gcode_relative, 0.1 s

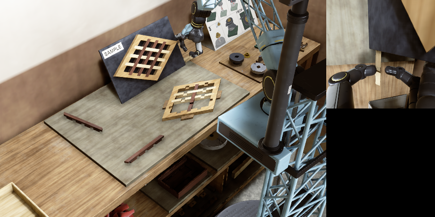R 823 -210 66, 19 11 -98, 98 8 20, 20, tips 0 -22 157, 30 120 162, 0 21 160, -30 124 157. Camera -730 1254 1450, 59 -49 -64, -64 -77 0

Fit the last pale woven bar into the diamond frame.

G91 G1 X0.4 Y1.1 Z-7.6 A0.0 B0.0 C0.0 S20.1
